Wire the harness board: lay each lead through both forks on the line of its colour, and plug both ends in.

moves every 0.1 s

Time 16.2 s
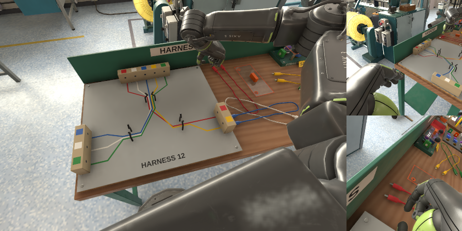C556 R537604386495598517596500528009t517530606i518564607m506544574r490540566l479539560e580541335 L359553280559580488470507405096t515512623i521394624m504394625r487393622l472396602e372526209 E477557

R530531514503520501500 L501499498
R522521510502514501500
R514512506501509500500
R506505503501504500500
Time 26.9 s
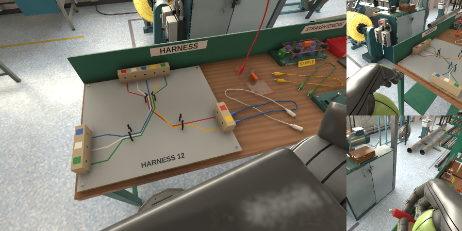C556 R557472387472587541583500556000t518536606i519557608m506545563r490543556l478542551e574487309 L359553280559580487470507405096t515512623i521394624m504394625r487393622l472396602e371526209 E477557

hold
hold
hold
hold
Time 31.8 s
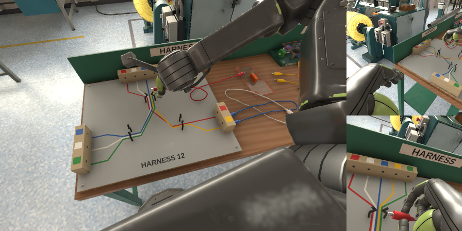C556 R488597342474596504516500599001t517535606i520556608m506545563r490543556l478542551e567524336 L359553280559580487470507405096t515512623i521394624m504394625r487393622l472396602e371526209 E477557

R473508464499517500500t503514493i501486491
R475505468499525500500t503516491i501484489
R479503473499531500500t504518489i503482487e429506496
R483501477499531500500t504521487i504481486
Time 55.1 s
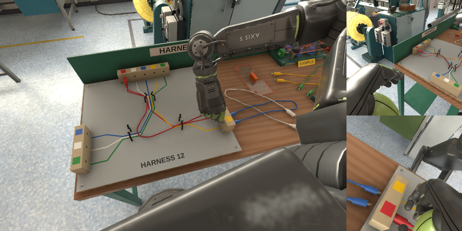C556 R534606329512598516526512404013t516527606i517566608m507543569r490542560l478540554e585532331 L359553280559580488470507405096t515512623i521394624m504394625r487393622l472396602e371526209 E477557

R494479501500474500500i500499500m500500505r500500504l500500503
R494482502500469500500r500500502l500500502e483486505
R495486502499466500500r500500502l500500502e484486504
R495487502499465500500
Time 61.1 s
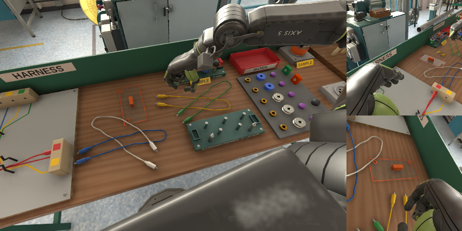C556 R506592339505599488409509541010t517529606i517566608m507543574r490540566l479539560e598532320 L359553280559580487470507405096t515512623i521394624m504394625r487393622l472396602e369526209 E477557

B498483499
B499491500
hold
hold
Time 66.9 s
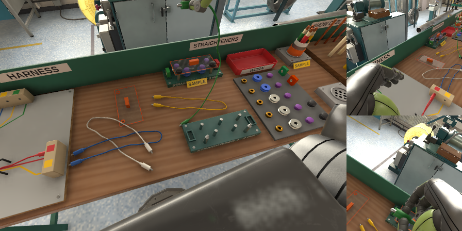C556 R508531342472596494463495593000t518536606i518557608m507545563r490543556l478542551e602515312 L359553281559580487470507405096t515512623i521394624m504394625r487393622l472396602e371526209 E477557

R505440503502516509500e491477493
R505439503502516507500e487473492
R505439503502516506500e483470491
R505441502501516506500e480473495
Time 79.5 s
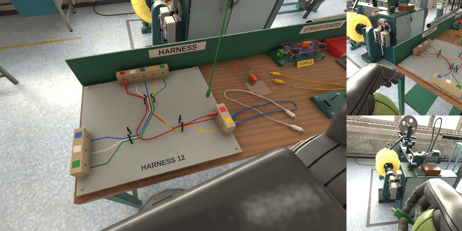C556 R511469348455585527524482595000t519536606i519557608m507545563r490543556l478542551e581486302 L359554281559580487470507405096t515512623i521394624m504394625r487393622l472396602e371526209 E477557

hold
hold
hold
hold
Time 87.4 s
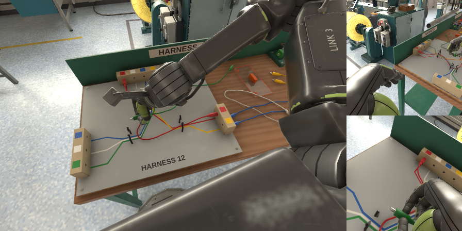C556 R475599318482596479456511589000t519536606i519557608m507545563r490543556l478542551e561528339 L360554280559580487470507405096t515512623i521394624m504394625r487393622l472396602e372526209 E477557

R499500495501501501500
R495502490502504501500
R489504484503507502500
R483505480503508502500e454503502
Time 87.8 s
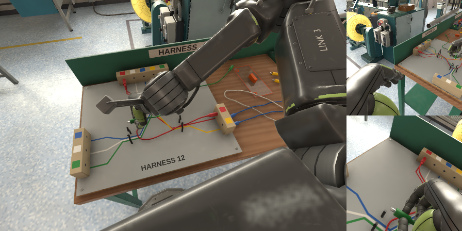C556 R472601315479596483461508592000t519536606i519557608m507545563r490543556l478542551e553529340 L359554280559580487470507405096t515512623i521394624m504394625r487393622l472396602e372526209 E477557

R479507480502508501500e449504499
R478507483502507501500
R479507486501504501500
R481506490
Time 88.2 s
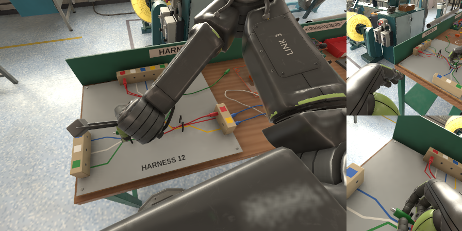C556 R462604308477596488470505595000t519536606i519557608m507545563r490543556l478542551e534531339 L360553280559580487470507405096t515512623i521394624m504394625r487393622l472396602e372526209 E477557

R483506493500501500500
R484506495
R485506495
R487507495t502521486i505478482
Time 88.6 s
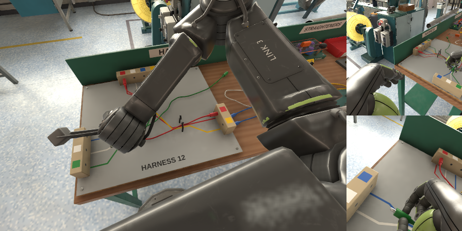C556 R455607305477597488470505595000t519536606i519557608m507545563r490543556l478542551e525534337 L360553280559580487470507405096t515512623i521394624m504394625r487393622l472396602e372526209 E477557

R489507493499500500500
R491506491498500499500
R494503487497499497500
R497499482497499496500
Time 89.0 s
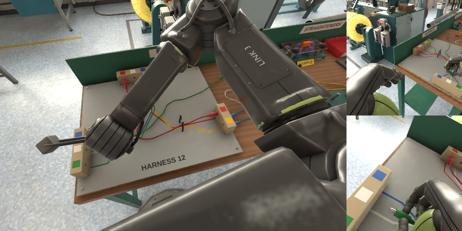C556 R450610301479597485470508595000t518536606i519557608m507545563r490543556l478542551e519536335 L360553280559580487470507405096t515512623i521394624m504394625r487393622l472396602e372526209 E477557

R499497478498500496500
R501497476499499496500e481506491
R502500478500498496500e484515494
R502502482e488521496
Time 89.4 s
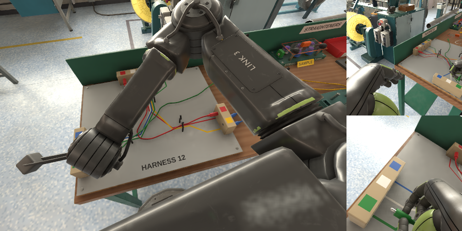C556 R450609293485597483469512595000t518536606i519557608m507545563r490543556l478542551e512539332 L360553280559580488470507405096t515512623i521394624m504394625r487393622l472396602e372526209 E477557

R501502489501498499500e493519498
R500502494e496514499
R500501497
hold
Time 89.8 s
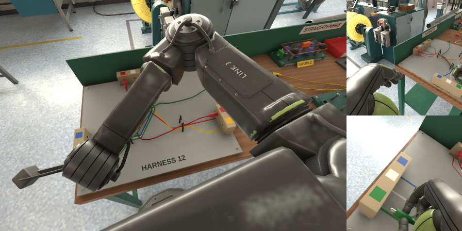C556 R450611289487598484468511594000t518536606i519557608m507545563r490543556l478542551e509546332 L360554281559580487470507405096t515512623i521394624m504394625r487393622l472396602e372526209 E477557

hold
hold
hold
hold
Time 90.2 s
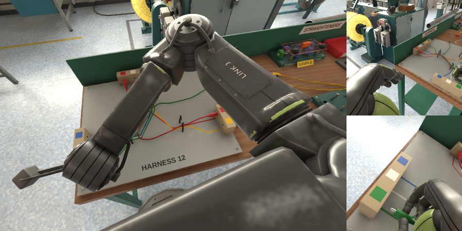C556 R450611289487598484468511594000t518536606i519557608m507545563r490543556l478542551e509546332 L360554281559580488470507405096t515512623i521394624m504394625r487393622l472396602e372526209 E477557

hold
hold
hold
hold
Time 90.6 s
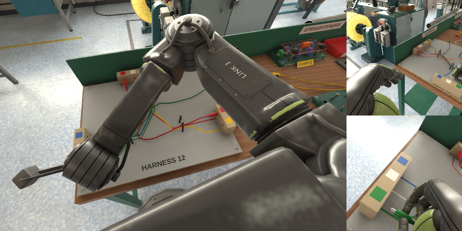C556 R450611289487598484468511594000t518536606i519557608m507545563r490543556l478542551e509546332 L360554281559580487470507405096t515512623i521394624m504394625r487393622l472396602e372526209 E477557

hold
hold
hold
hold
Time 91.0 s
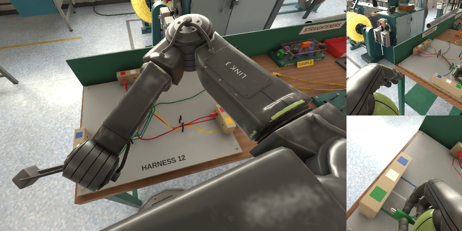C556 R450611289487598484468511594000t518536606i519557608m507545563r490543556l478542551e509546332 L360554281559580487470507405096t515512623i521394624m504394625r487393622l472396602e372526209 E477557

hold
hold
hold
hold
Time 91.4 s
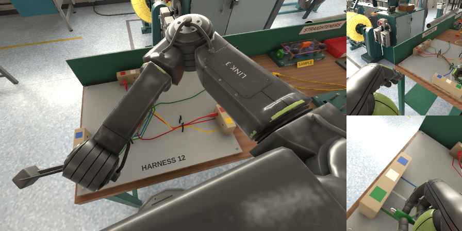C556 R450611289487598484468511594000t518536606i519557608m507545563r490543556l478542551e509546332 L360554281559580487470507405096t515512623i521394624m504394625r487393622l472396602e372526209 E477557

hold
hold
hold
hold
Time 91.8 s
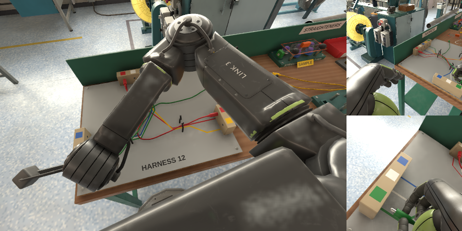C556 R450611289487598484468511594000t518536606i519557608m507545563r490543556l478542551e509546332 L360554281559580487470507405096t515512623i521394624m504394625r487393622l472396602e372526209 E477557

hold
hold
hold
Rt503521487
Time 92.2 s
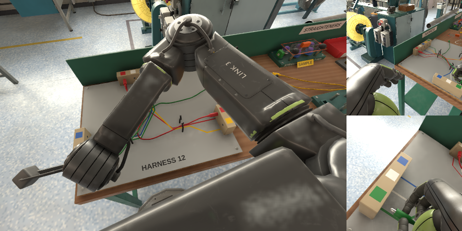C556 R450611289487598484468511594000t518536606i519557608m507545563r490543556l478542551e509546332 L360554281559580487470507405096t515512623i521394624m504394625r487393622l472396602e372526209 E477557

hold
hold
hold
hold
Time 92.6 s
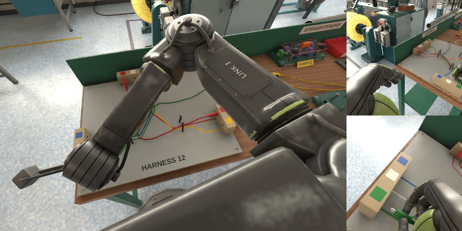C556 R450611289487598484468511594000t518536606i519557608m507545563r490543556l478542551e509546332 L360554281559580487470507405096t515512623i521394624m504394625r487393622l472396602e372526209 E477557

hold
hold
hold
hold
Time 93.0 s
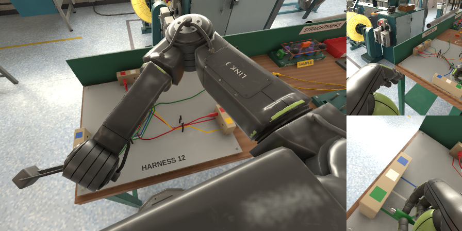C556 R450611289487598484468511594000t518536606i519557608m507545563r490543556l478542551e509546332 L360554281559580487470507405096t515512623i521394624m504394625r487393622l472396602e372526209 E477557

hold
hold
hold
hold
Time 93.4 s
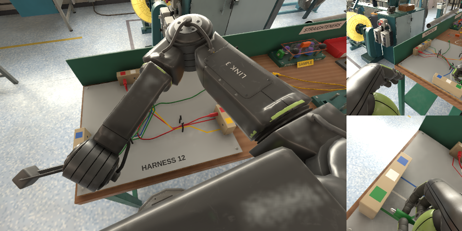C556 R450611289487598484468511594000t518536606i519557608m507545563r490543556l478542551e509546332 L360554281559580487470507405096t515512623i521394624m504394625r487393622l472396602e372526209 E477557

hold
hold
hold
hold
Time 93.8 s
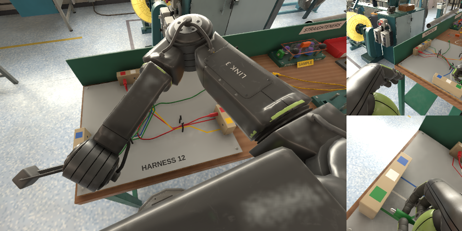C556 R450611289487598484468511594000t518536606i519557608m507545563r490543556l478542551e509546332 L360554281559580487470507405096t515512623i521394624m504394625r487393622l472396602e372526209 E477557

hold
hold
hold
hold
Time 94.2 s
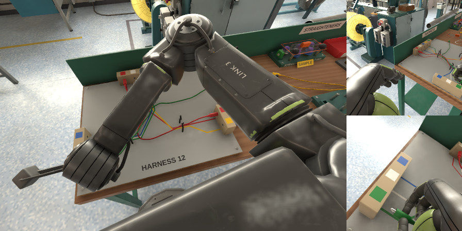C556 R450611289487598484468511594000t518536606i519557608m507545563r490543556l478542551e509546332 L360554281559580487470507405096t515512623i521394624m504394625r487393622l472396602e372526209 E477557

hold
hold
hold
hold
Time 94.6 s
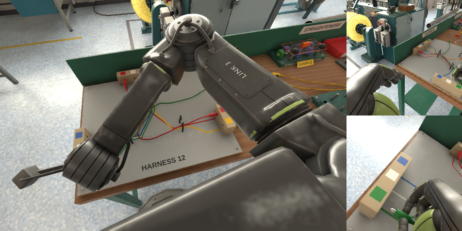C556 R450611289487598484468511594000t518536606i519557608m507545563r490543556l478542551e509546332 L360554281559580487470507405096t515512623i521394624m504394625r487393622l472396602e372526209 E477557

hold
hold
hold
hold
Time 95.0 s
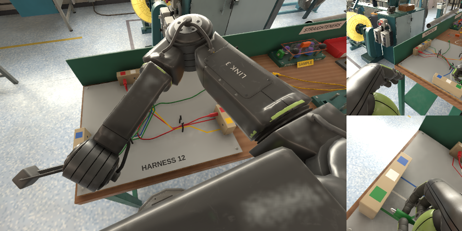C556 R450611289487598484468511594000t518536606i519557608m507545563r490543556l478542551e509546332 L360554281559580487470507405096t515512623i521394624m504394625r487393622l472396602e372526209 E477557

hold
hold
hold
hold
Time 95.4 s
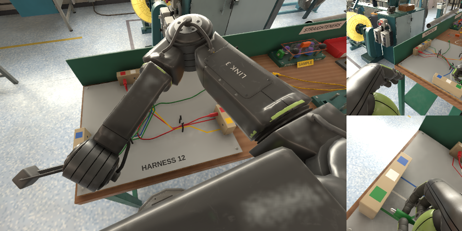C556 R450611289487598484468511594000t518536606i519557608m507545563r490543556l478542551e509546332 L360554281559580487470507405096t515512623i521394624m504394625r487393622l472396602e372526209 E477557

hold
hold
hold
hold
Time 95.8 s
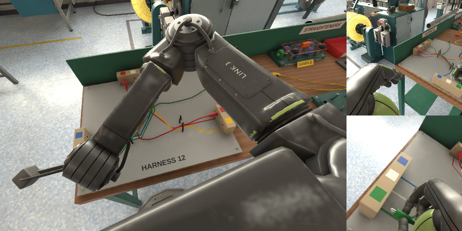C556 R450611289487598484468511594000t518536606i519557608m507545563r490543556l478542551e509546332 L360554281559580487470507405096t515512623i521394624m504394625r487393622l472396602e372526209 E477557

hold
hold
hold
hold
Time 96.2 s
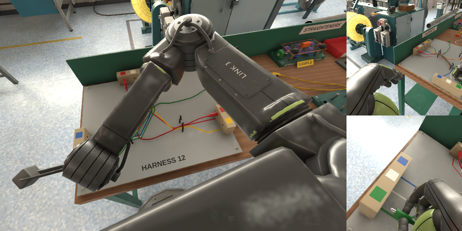C556 R450611289487598484468511594000t518536606i519557608m507545563r490543556l478542551e509546332 L360554281559580487470507405096t515512623i521394624m504394625r487393622l472396602e372526209 E477557

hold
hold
R499500500e498505499
R497501500500501499500e497509499
R494501499500502499500e494513497 Le499502502
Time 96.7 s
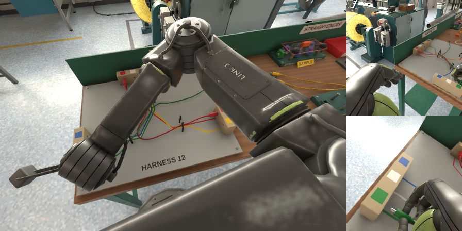C556 R449611289487598484468512594000t518536606i519557608m507545563r490543556l478542551e509547331 L360553281559580487470507405096t515512623i521394624m504394625r487393622l472396602e372526209 E477557

R493501498500502500500e493514495
R492500498500502500500e493512495
R493500498500503500500e492511494
R493499496500505500500e491513493
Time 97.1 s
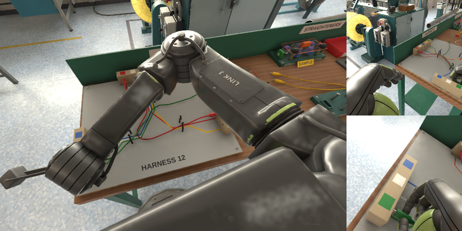C556 R445612288488598484472512595000t518536606i519557608m507545563r490543556l478542551e507553330 L360553281559580487470507405096t515512623i521394624m504394625r487393622l472396602e372526209 E477557

R492499495500506501500e489513491
R490500495500507501500
R489499495500507501500
R489499494500506500500t506521488
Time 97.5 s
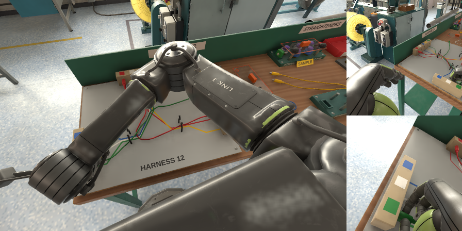C556 R442612287486598486483511598000t515536605i519557608m507545563r490543556l478542551e502557326 L359553280559580487470507405096t515512623i521394624m504394625r487393622l472396602e371526209 E477557

R490499495500504501500t505521486i505478484
hold
R491500495
hold
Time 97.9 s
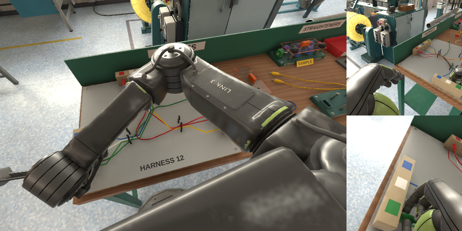C556 R441612287485598487485511598000t513537605i518557608m507545563r490543556l478542551e500557325 L359553280559580487470507405096t515512623i521394624m504394625r487393622l472396602e370526209 E477557

hold
R493500496t506516490i504482488
R494500496499498500500t502506498i501493497
R495499497499497500500t500499500i500501500e501505500
R498499499500496500500t501497500i500503500e503507501
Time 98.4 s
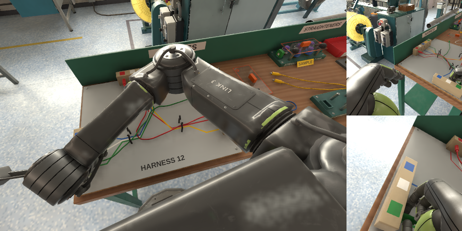C556 R440612287485598486484512598000t511536605i518558608m507545563r490543556l478542551e501558326 L359554280559580487470507405096t515512623i521394624m504394625r487393622l472396602e371526209 E477557

R503498501501495500500t501495501i499505500
R507495503500495500500t503491503i499507500m500499505r500500503l500500503
R512486506500499500500t504493501i499506499m500499506r500499504l500499503
R516477510500504500500t504498500i500503499m500500506r500498507l501498506
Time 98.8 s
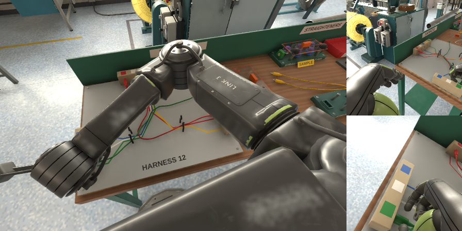C556 R444609289486598485479512597012t514528607i517565608m507544567r490542558l478541553e506557328 L360554281559580487470507405096t515512623i521394624m504394625r487393622l472396602e372526209 E477557

R521472516500511500500m500500506r500499504l500499503e510481508
R526471522500519499500i500499500m500499505r500501504e511465510
R533475528500527498500r500500502l500500502e516454509
R537482533500532498500m499500502r500500502e521454508
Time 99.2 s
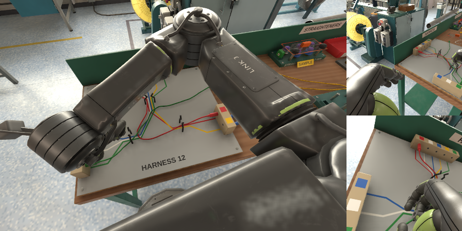C556 R454598298484598489506512599010t517529606i517565608m507543573r490542564l478540556e512543333 L360554281559580487470507405096t515512623i521394624m504394625r487393622l472396602e372526209 E477557

R540489536500534498500e526457507
R542492537500535498500r500499501l500500502e528458504
R542494537500535498500r500499501e528462501
R541493537500535498500r500499501e529466499
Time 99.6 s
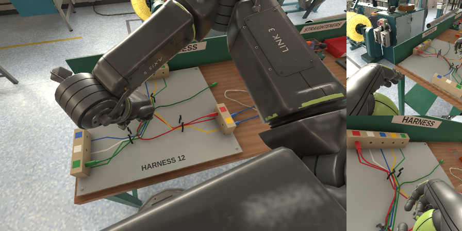C556 R472594314483598499555511583010t517529606i517565608m506544574r490541565l478540559e525525335 L360554281559580487470507405096t515512623i521394624m504394625r487393622l472396602e372526209 E477557

R541493537499535498500l501499501e531471498
R541494537499535498500e531477498
R541493537499535499500e531480497
R541493537499535499500e531488499
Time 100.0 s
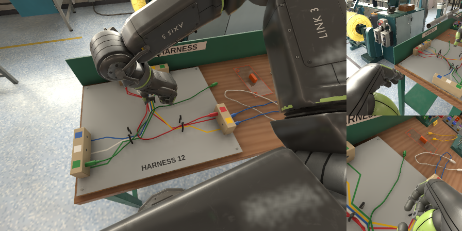C556 R489591331486599506590511543010t517529606i517565608m506544574r490540566l479539560e540514334 L360553280559580488470507405096t515512623i521394624m504394625r487393622l472396602e372526209 E477557

R541493537499535499500e532499502
R541494536499534499500e531504502
R537495533499530499500
R531495528499526499500
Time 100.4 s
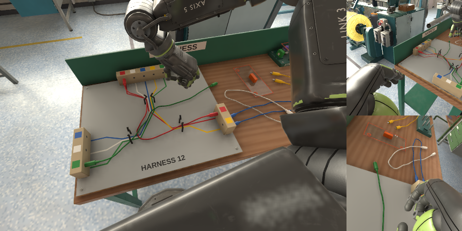C556 R508589348491599510599510488010t517529606i517565608m506544574r490540566l479539560e554514335 L360553280559580487470507405096t515512623i521394624m504394625r487393622l472396602e372526209 E477557

R522496519499518500500
R514497511500511500500
R507498505
R502499501500502499500
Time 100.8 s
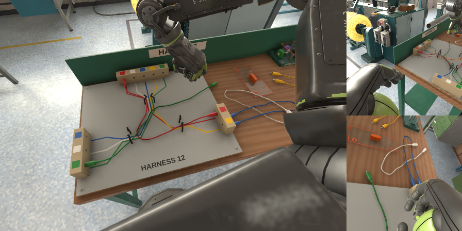C556 R513588353493599510596509474010t517529606i517565608m506544574r490540566l479539560e559516335 L359553280559580488470507405096t515512623i521394624m504394625r487393622l472396602e372526209 E477557

hold
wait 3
R502500499
hold
hold
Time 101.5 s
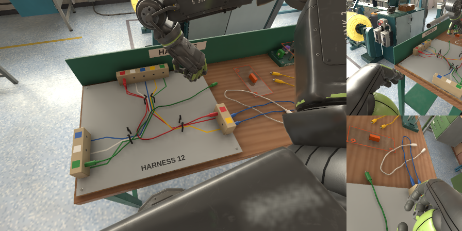C556 R513588353494599510596509473010t517529606i517565608m506544574r490540566l479539560e558516335 L360553280559580487470507405096t515512623i521394624m504394625r487393622l472396602e372526209 E477557

hold
R506502503500503500500
R513505507498508500500
R522511515496515500500
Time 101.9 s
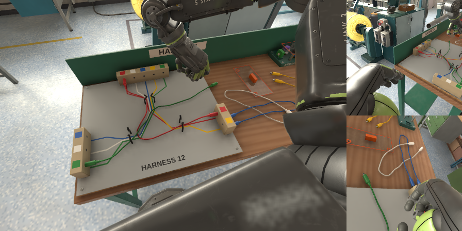C556 R515589354495599509594508468010t517529606i517565608m506544574r490540566l479539560e560517335 L360553280559580488470507405096t515512623i521394624m504394625r487393622l472396602e372526209 E477557

R530517521495522500500
R536526525494526500500
R537532526493527501500e510525506
R533535523494524501500e506524505
